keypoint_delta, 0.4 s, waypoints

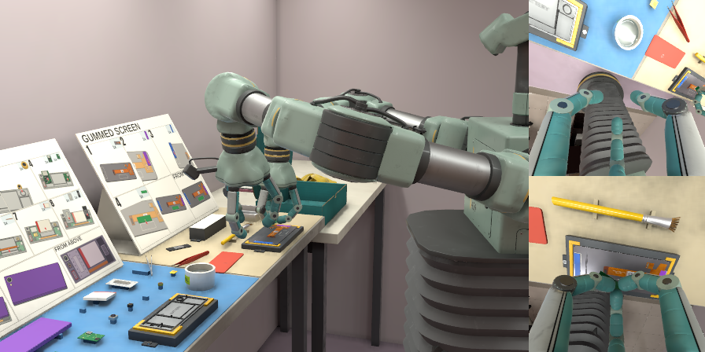R 21 416 1455, -4 100 0, 65 3 76, 7, tips 0 -11 131, 11 5 132, -10 5 132. L -30 320 1126, 9 97 24, -58 -14 80, 46, tips 0 31 147, 27 -15 147, -27 -15 146. Camera 458, 0 20 98, 100 1 0

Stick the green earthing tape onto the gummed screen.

R512520499528502531511494531t500500500i498500499m502499499 L500500500502501496497500503t500500499i500500500m500500500
